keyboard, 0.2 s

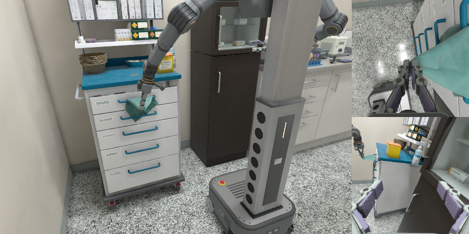R 507 180 1548, -99 7 9, 7 -26 96, 106. L -201 434 1119, -29 96 5, -21 -12 97, 3. Camera 1297, -1 41 91, 100 3 0

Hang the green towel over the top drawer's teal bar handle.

L> a4 f23 w9 i2 e1 j1 z2
